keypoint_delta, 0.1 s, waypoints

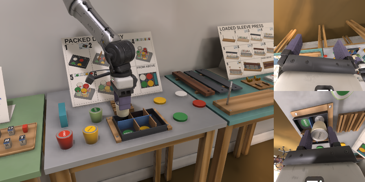R -54 338 630, 0 100 -1, -35 1 94, 47. L 437 175 325, 0 100 0, -100 0 -1, 94. Base. Camera 1231, 0 42 91, 100 1 0

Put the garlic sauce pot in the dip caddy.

R500511499496500511503499493 L500500500 B500500500
